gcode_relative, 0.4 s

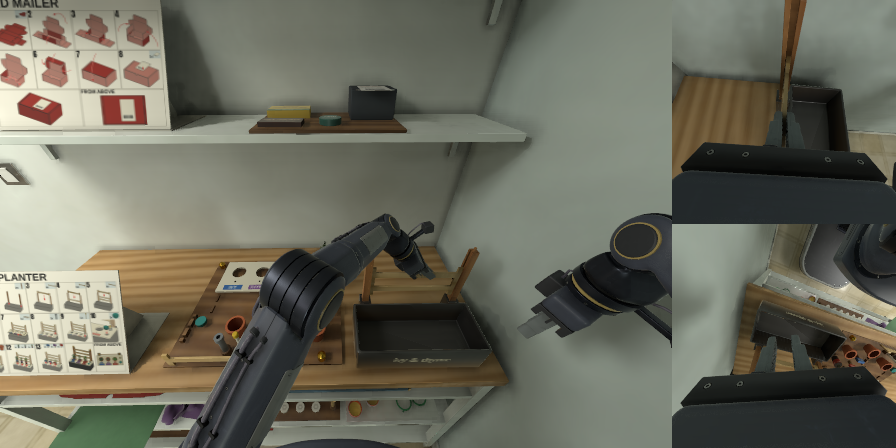R 274 -358 333, 16 8 -98, -43 90 0, 21. L 504 -280 217, -1 -70 -71, -100 1 1, 5. Base. Camera 59 -3 719, 81 -1 -59, -1 -100 0

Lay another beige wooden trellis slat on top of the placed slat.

T2 G91 G1 X0.0 Y-0.7 Z-1.0 A0.0 B0.0 C0.0 S20.0
